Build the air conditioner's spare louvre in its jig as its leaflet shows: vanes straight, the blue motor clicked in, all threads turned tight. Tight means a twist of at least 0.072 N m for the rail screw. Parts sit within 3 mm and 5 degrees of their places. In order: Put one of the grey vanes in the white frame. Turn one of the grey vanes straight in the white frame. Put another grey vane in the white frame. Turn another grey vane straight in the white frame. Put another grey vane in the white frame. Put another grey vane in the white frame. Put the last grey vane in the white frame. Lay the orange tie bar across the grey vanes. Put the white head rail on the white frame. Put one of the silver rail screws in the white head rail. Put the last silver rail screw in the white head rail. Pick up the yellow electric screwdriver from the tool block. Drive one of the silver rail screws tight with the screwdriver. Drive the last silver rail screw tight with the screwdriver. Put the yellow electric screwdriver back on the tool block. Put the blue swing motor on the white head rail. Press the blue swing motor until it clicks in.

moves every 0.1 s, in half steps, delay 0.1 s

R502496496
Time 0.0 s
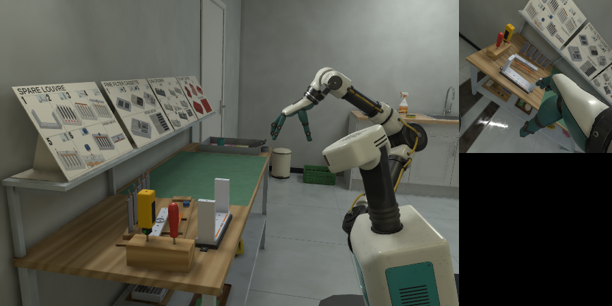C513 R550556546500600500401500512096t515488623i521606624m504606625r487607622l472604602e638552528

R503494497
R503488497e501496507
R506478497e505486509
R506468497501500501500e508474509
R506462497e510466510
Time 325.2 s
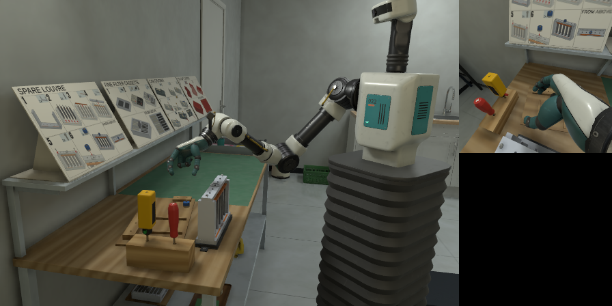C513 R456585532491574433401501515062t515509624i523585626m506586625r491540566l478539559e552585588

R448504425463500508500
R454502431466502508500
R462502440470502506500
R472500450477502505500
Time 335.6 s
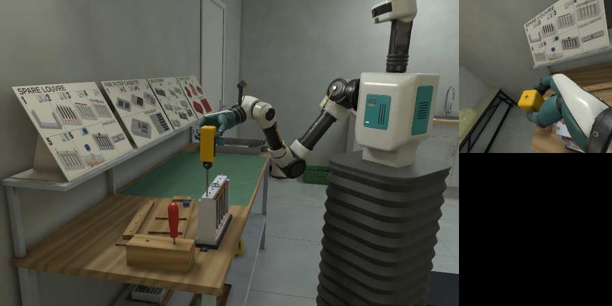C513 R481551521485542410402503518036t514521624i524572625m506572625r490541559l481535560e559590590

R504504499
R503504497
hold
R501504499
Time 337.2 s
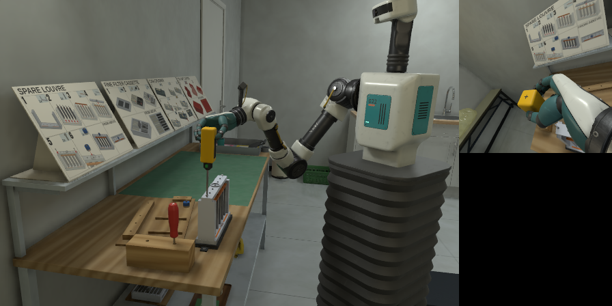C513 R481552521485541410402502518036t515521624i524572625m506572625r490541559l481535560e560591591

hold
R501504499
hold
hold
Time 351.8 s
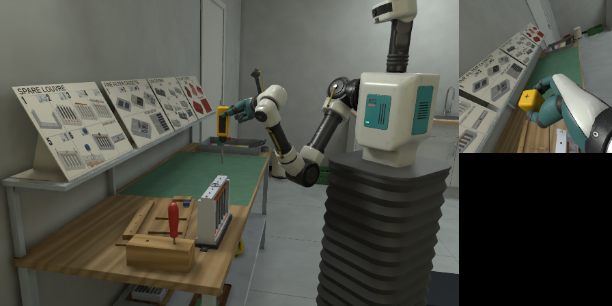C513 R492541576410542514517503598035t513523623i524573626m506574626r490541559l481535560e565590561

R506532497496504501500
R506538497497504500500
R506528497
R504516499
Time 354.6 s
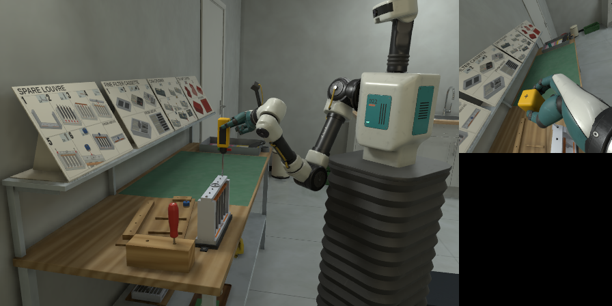C513 R493552576411542516520505598035t515523624i525573626m506574626r490541559l481535560e573595564

hold
hold
hold
hold
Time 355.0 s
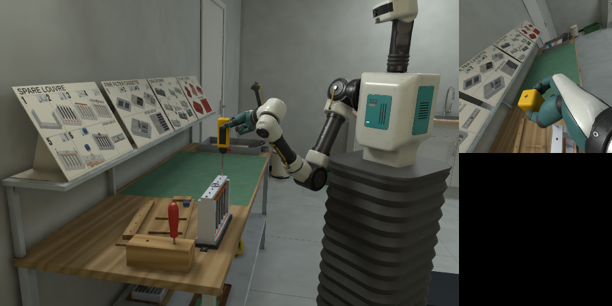C513 R493552576411542516520505598035t515523624i525573626m506574626r490541559l481535560e573595564

hold
R502504496
hold
hold
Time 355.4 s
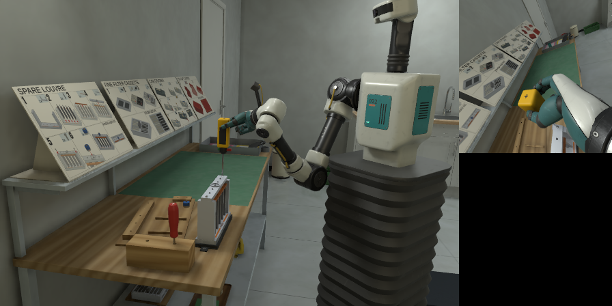C513 R493552576411542516520505598035t515523624i525573626m506574626r490541559l481535560e573595564

hold
hold
R500504497
hold
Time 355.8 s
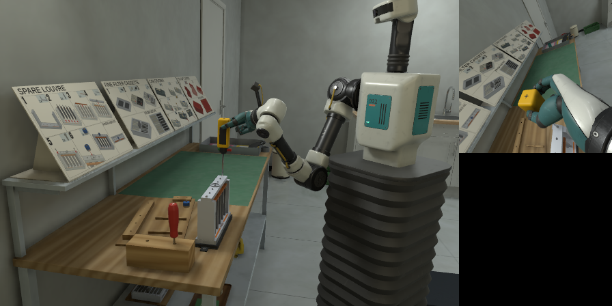C513 R493552576411542516520505598035t515523624i525573626m506574626r490541559l481535560e573595564

hold
R500504497
hold
hold
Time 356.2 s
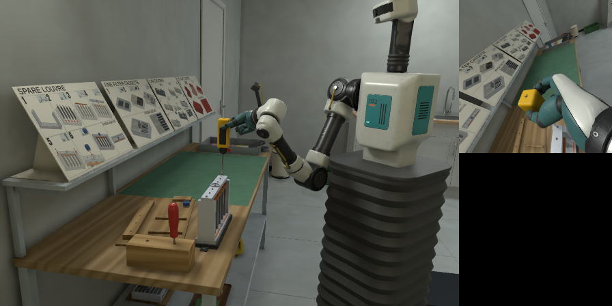C513 R493553576411542516520505598035t515523624i525573626m506574626r490541559l481535560e573595564

hold
R500504497
hold
hold
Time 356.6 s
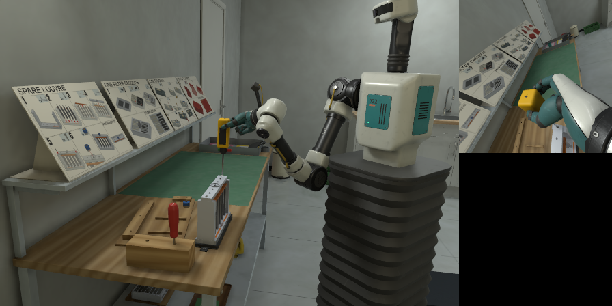C513 R493553576411542516520505598035t515523624i525573626m506574626r490541559l481535560e573595564

hold
hold
R500504497
hold
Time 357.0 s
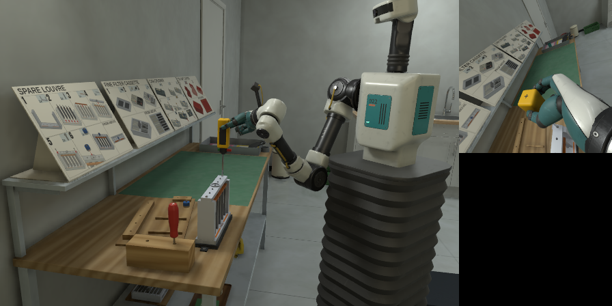C513 R493553576411542516520505598035t515523624i525573626m506574626r490541559l481535560e573595564

hold
hold
hold
hold
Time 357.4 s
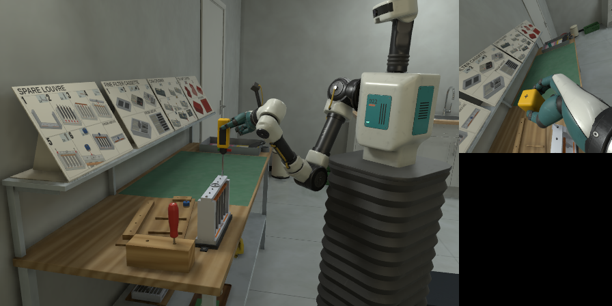C513 R493553576411542516520505598035t515523624i525573626m506574626r490541559l481535560e573595564

R500504497
hold
hold
R502504496
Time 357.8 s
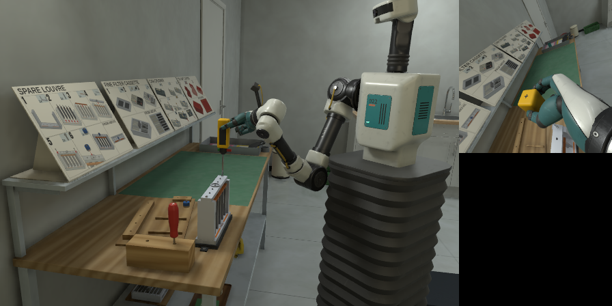C513 R493553576411542516520505598035t515523624i525573626m506574626r490541559l481535560e573595564

hold
hold
hold
R500504497
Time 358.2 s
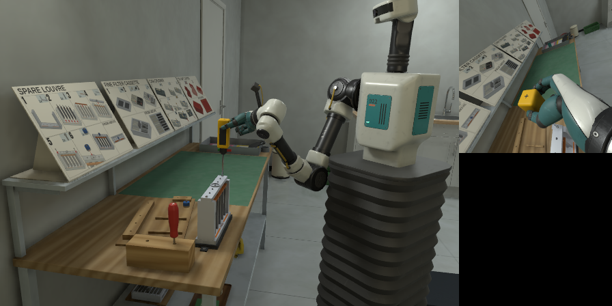C513 R493553576411542516520505598035t515523624i525573626m506574626r490541559l481535560e573595564

hold
hold
hold
R500504497
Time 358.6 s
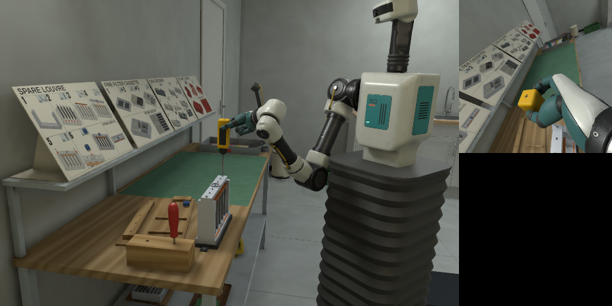C513 R493553576411542516520505598035t515523624i525573626m506574626r490541559l481535560e573595564

hold
hold
hold
hold
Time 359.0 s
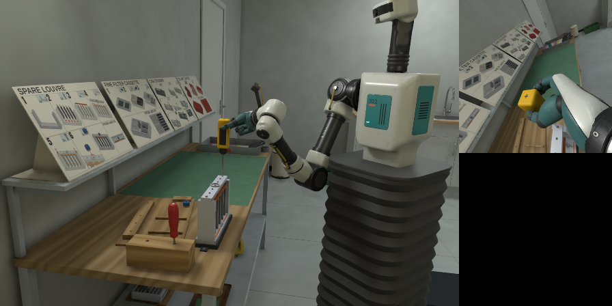C513 R493553576411542516520505598035t515523624i525573626m507574626r490541559l481535560e573595564

hold
hold
R501506499
hold
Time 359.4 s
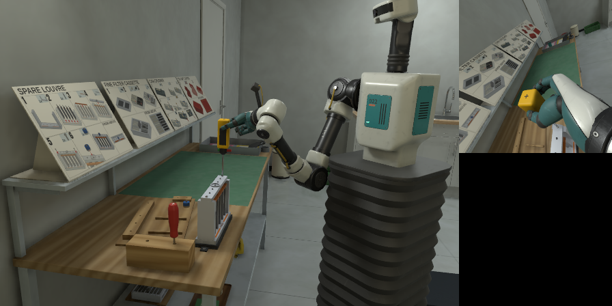C513 R493553576410542515519505598035t514523623i525572626m507574626r490541559l481535560e573595565

hold
hold
R501506499
hold
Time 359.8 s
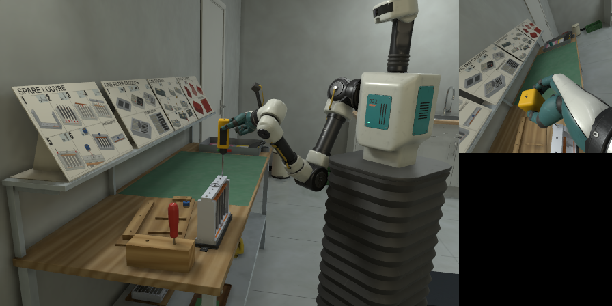C513 R493553575410542514518505598035t513523623i525573626m507575627r490541559l481535560e574595565

hold
hold
hold
R501502499
R501496499
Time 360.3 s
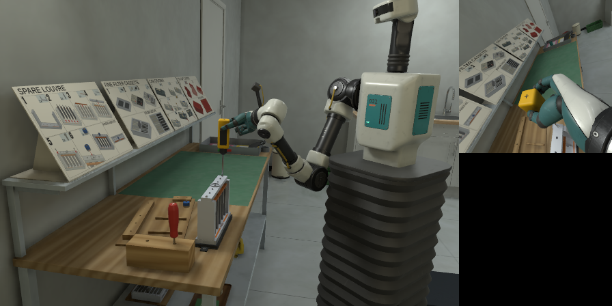C513 R493553576410542514518506598035t513523623i525573626m507575627r490541559l481535560e574595565

R501494499
R503492500
R503492500500500500500
R503494500501498501500
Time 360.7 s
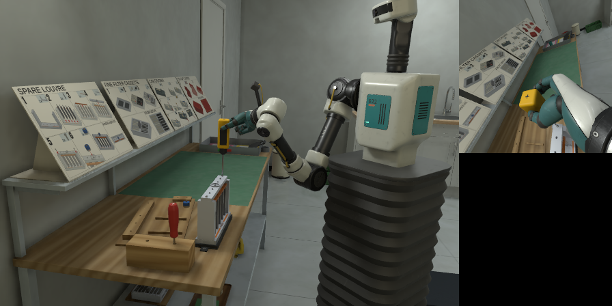C513 R493553576411543514518506598035t511524623i525573626m506575627r490541559l481535560e573595564

R504494502503494500500
R504492502503490500500
R504492502501486501500
R506492503501486501500
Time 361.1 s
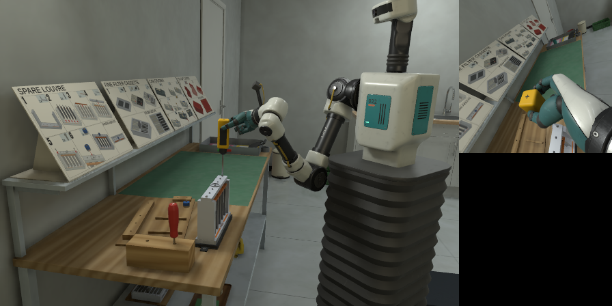C513 R492552576410543508511505599035t512523623i524573626m506574626r490541559l481535560e574596566

R506488500501490501500
R506486500
R503488497
R501492499500500500500
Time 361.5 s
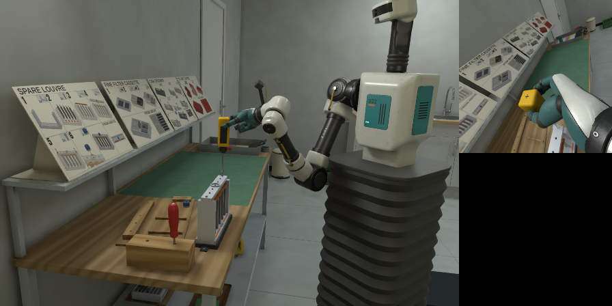C513 R493551576409542502505505600035t513523623i524573626m506574626r490541559l481535560e574596568

hold
hold
hold
R504470499
R503450494500498500500
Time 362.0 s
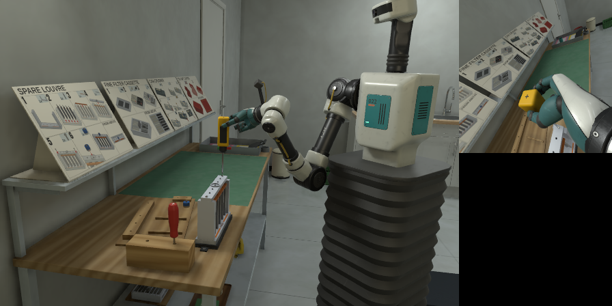C513 R492551576409542502505505600035t513523623i524573626m506574626r490541559l481535560e574596568

R486454474500486500500
R469476453500474497500
R458492438500466497500
R455498432500462500500
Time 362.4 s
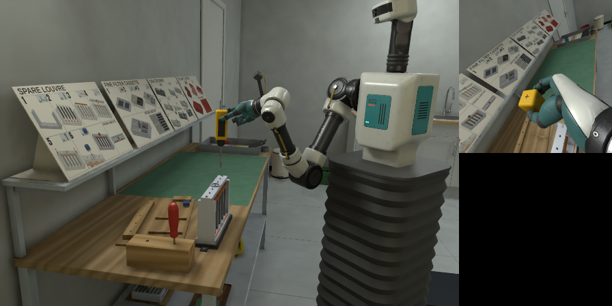C513 R489544571410543494496505600035t513523623i524573626m506574626r490541559l481535560e568592562

R455504430500460500500
R456506431501462499500
R455508430501460499500
R454508428500460500500
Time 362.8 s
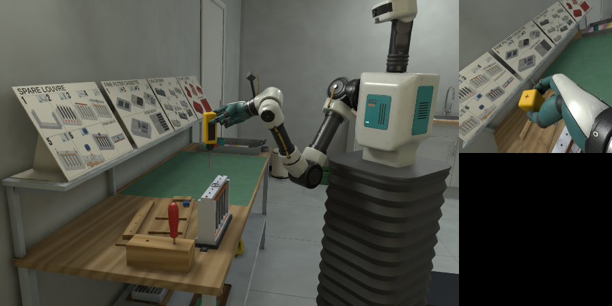C513 R480545557415545471470505595035t513523623i524573626m506574626r490541559l481535560e567591560

R454512431499460499500
R454516431499462499500
R455520430500462500500
R455522430500460500500
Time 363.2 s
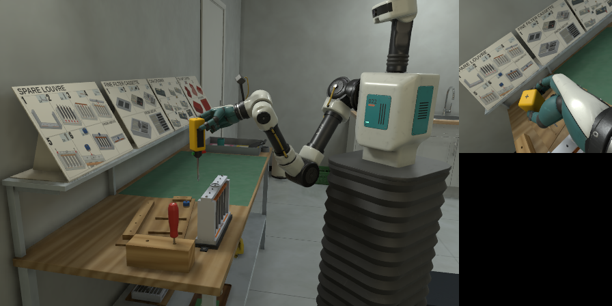C513 R470549542427546450446506584035t513523623i524573626m506574626r490541559l481535560e564590561

R455522430500460500500
R454522431500462500500
R454524431499462501500
R454526431497462500500
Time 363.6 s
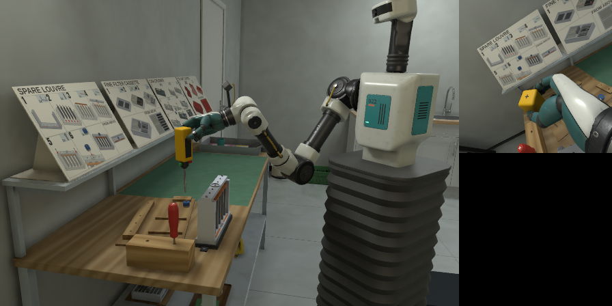C513 R460554527443546432425506566035t513523623i524573626m506574626r490541559l481535560e560588563

R452528432497460500500
R451528431499460501500
R452526432497462503500
R455526432497464503500
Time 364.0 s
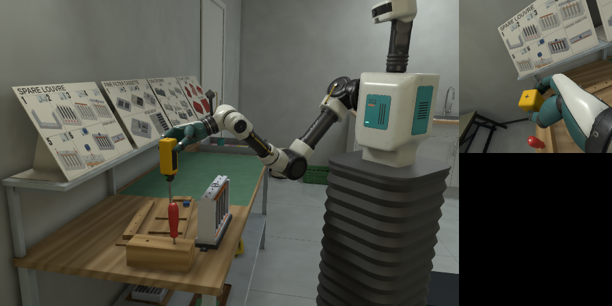C513 R449561510466545417409506540035t513523623i524573626m506574626r490541559l481535560e551582564

R462522442497470503500
R467520451497474503500
R474514461499478501500
R481510468499482501500
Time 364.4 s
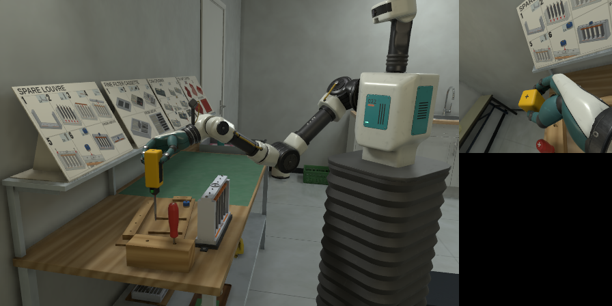C513 R441567499484543411402506520035t513523623i524573626m506574626r490541559l481535560e544574561

R488504478499488501500
R495502486
R500498494500498500500
hold
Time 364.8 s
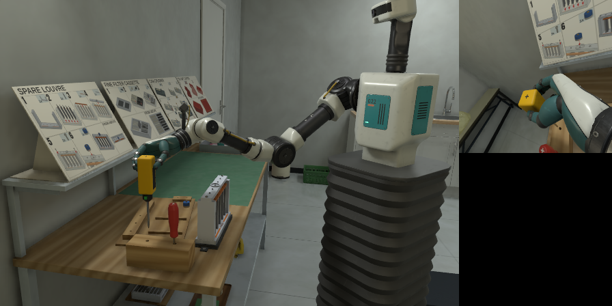C513 R439569495490543410401505513035t513523623i524573626m506574626r490541559l481535560e542571560

hold
hold
hold
hold
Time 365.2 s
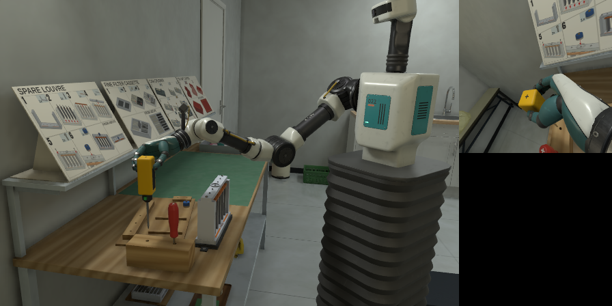C513 R439569495491543410401506513035t513523623i524573626m506574626r490541559l481535560e542571560

hold
hold
R504494499
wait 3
R500516500
R497538500
R499546501
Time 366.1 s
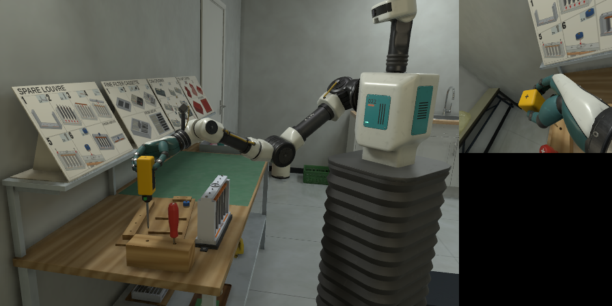C513 R438572494491543410401506513035t513523623i524573626m506574626r490541559l481535560e542571560

R500534500
R503526500
R504530499
R506540500
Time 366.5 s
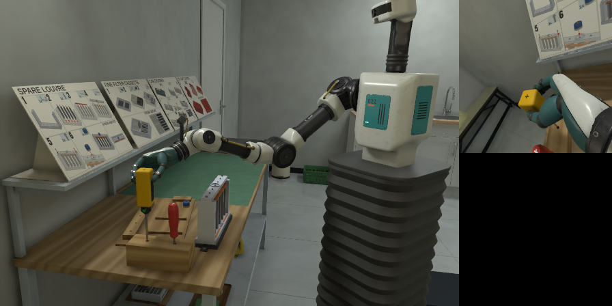C513 R437580494491543410401506513035t513523623i524573626m506574626r490541559l481535560e543572560

R506552500
R503552500
R503542500
R503528500
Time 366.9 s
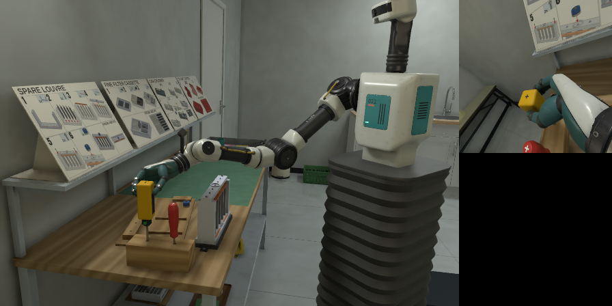C513 R437591494491543410401506513035t513523623i524573626m506574626r490541559l481535560e544573560

R504518502
hold
hold
hold
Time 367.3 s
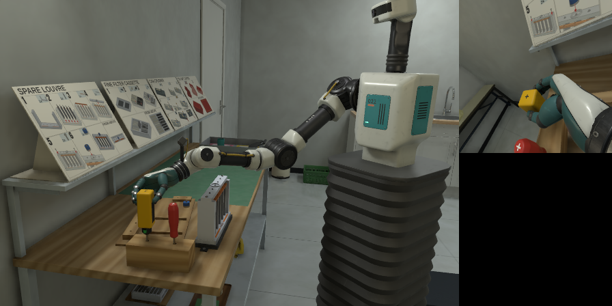C513 R438595494491543410401506513035t513523623i524572626m506574626r490541559l481535560e544573560

R504494499
hold
hold
hold
R503492500
